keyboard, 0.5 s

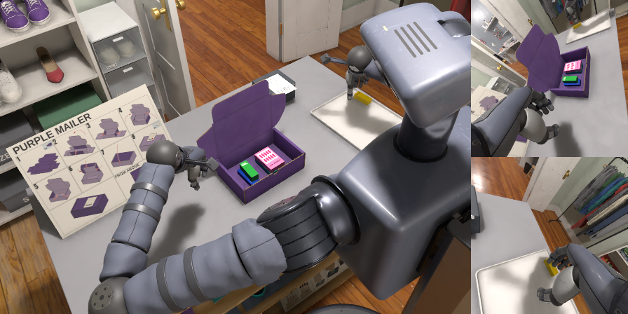R 322 891 1120, 0 100 0, 31 0 95, 53, tips 15 13 124, 21 81 125, 4 81 125, -13 82 122, -28 83 109. L -165 814 693, 0 100 0, -25 0 -97, 29, tips 15 -25 125, 21 -69 125, 4 -68 125, -12 -69 122, -28 -71 110. Base. Camera 988, -6 73 68, 100 8 0

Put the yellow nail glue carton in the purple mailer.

R> d33 f8 w31 e28 x1
